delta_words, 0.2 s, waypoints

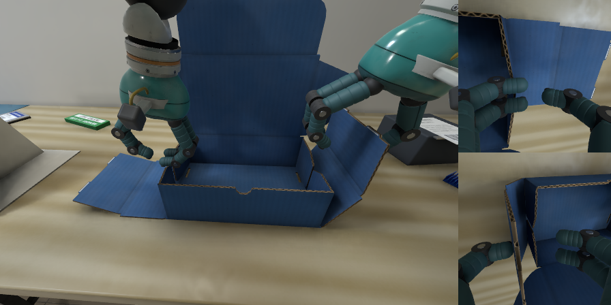R 151 135 213, -25 95 18, -97 -26 3, 43, tips 0 -31 129, 12 30 131, -12 30 130. L -123 184 249, -21 98 5, -97 -22 5, 14, tips 0 16 130, 12 -15 131, -12 -14 130. Base. Head 0 34. Camera 1047, 0 56 83, 100 0 0

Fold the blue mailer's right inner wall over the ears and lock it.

R right 42 up 5 near 5 cw 1 tipright 6 close 1t500500500i500500500m500500500 L left 2 down 10 near 3 tipleft 1 open 6t500500500i500494504m500493505 B500500500 E501500
